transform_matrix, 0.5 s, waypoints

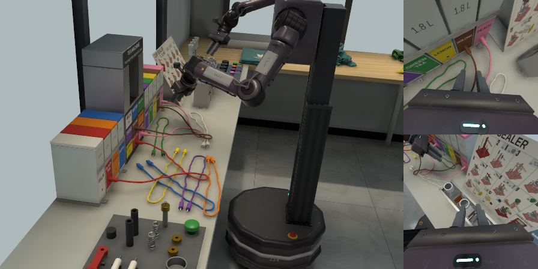R 442 -301 1015, 43 51 -74, 77 -64 0, 24. L 545 86 883, 43 -34 -84, -61 -79 0, 24. Base. Camera 197 1941 1620, 11 -89 -44, -99 -14 5
right matrix: 0.478 0.765 0.431 0.442 0.569 -0.644 0.511 -0.301 0.669 0.001 -0.744 1.015; gripper: 0.024
left matrix: 0.662 -0.612 0.433 0.545 -0.511 -0.791 -0.337 0.086 0.549 0.002 -0.836 0.883; gripper: 0.024
base: 0.000 0.000 0.000

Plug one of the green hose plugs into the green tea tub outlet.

right matrix: 0.479 0.765 0.430 0.442 0.569 -0.644 0.511 -0.301 0.668 0.000 -0.744 1.014
left matrix: 0.471 -0.819 0.327 0.568 -0.671 -0.574 -0.470 0.098 0.572 0.002 -0.820 0.839
